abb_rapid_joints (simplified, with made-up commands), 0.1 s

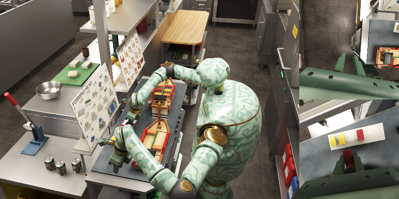R joints 99 22 -106 92 99 -84 105, 542 -86 1004, 32 -3 -95, -10 -99 -1, 26. L joints 114 80 -89 113 133 -114 62, 424 398 1177, 25 -5 -97, -18 -98 1, 24. Torso joints 381. Base. Camera 69 1137 2081, 22 -79 -57, -97 -26 -2
T_ROB_R: MoveAbsJ [99.1,21.7,-106.3,92.4,98.7,-84.3,105.5], v10, fine, tool0;
T_ROB_R: g_MoveTo 26.0;
T_ROB_L: MoveAbsJ [114.3,79.6,-88.9,113.2,133.1,-114.3,61.8], v10, fine, tool0;
T_ROB_L: g_MoveTo 24.0;
Set_torso [380.9];
Set_base [0.0,0.0,0.0];

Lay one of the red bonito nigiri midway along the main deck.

T_ROB_R: MoveAbsJ [103.0,21.6,-107.5,104.3,100.7,-87.8,116.5], v500, fine, tool0;
T_ROB_R: g_MoveTo 24.9;
T_ROB_L: MoveAbsJ [114.3,79.6,-88.9,113.2,133.1,-114.3,61.9], v10, fine, tool0;
Set_base [0.0,0.1,0.0];
